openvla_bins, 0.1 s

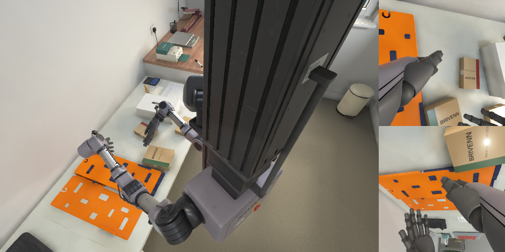R -311 27 1285, -91 24 -33, 6 87 48, 29, tips 55 104 74, 30 143 97, 5 153 102, -20 145 98, -45 123 84. L -409 99 1247, 80 -11 59, 56 -21 -80, 28, tips 55 -104 74, 30 -141 100, 5 -153 102, -20 -145 97, -44 -123 85. Base. Camera 1259, -4 -64 -76

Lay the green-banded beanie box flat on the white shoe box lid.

135 131 131 139 118 128 78 128 128 128 128 128 128 128 128 128 128 128 128 128 128 128 134 130 130 123 131 115 74 128 128 128 128 128 128 128 128 128 128 128 128 128 128 128 128 128 128
